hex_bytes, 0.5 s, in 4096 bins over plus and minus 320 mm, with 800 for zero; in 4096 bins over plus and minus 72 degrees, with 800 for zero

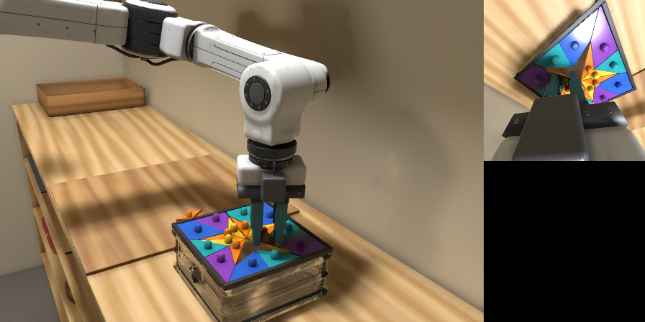R 45 339 557, 0 100 0, -100 0 -5, 22. Base. Camera 440, 1 37 93, 100 -2 0

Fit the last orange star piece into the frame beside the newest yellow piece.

73587F73C8018017BFC2C800800800
